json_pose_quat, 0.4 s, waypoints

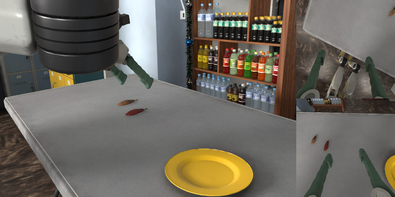R 637 -230 924, 67 23 -71, 33 -94 0, 84. L 448 252 1019, 0 0 -100, 34 -94 0, 124. Camera 221 -931 1123, 52 80 -30, 83 -56 -5
{"right": {"position": [0.637, -0.230, 0.924], "rotation": [0.065, -0.911, -0.154, -0.378], "gripper": 0.084}, "left": {"position": [0.448, 0.252, 1.019], "rotation": [0.001, 0.985, 0.172, 0.000], "gripper": 0.124}}

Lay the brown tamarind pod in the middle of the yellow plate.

{"right": {"position": [0.687, -0.143, 0.896], "rotation": [0.045, -0.924, -0.113, -0.363], "gripper": 0.072}, "left": {"position": [0.447, 0.252, 1.020], "rotation": [0.002, 0.985, 0.172, 0.000]}}
